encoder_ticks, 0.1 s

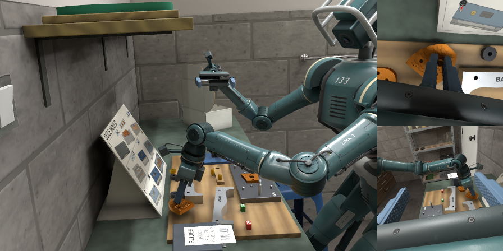R joints 46 29 -4 93 -63 88 -46, 476 -156 340, 0 100 -7, 100 1 5, 110. L joints 62 23 -53 74 -132 87 27, 625 156 62, 34 -6 -94, -18 -98 0, 10. Torso joints 344. Base. Camera 600 1147 547, -1 -97 -26, -100 3 -5
2576,2383,2002,3107,1329,3049,1526,110,2753,2309,1449,2887,548,3034,2350,10,344,0,0,2048

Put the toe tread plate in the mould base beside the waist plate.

2576,2383,2002,3108,1329,3050,1526,110,2760,2320,1447,2997,577,3095,2358,7,344,0,0,2048
